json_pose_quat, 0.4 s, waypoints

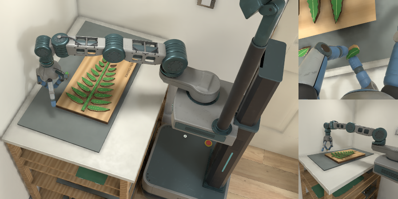R 741 177 74, 0 0 -100, 87 49 0, 9, tips 0 -13 158, 114 0 146, 0 14 157, -114 0 146. Base. Camera 91 1109 1491, 11 -58 -81, -95 -29 8
{"arm": {"position": [0.741, 0.177, 0.074], "rotation": [0.000, 0.503, 0.864, 0.000], "gripper": 0.009, "thumb": [0.000, -0.013, 0.158], "index": [0.114, 0.000, 0.146], "middle": [0.000, 0.014, 0.157], "ring": [-0.114, 0.000, 0.146]}, "base": [0.000, 0.000, 0.000]}

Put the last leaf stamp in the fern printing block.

{"arm": {"position": [0.670, 0.095, 0.086], "rotation": [0.000, 0.691, 0.723, -0.001], "gripper": 0.000, "thumb": [0.000, -0.011, 0.157], "middle": [0.000, 0.012, 0.156]}}
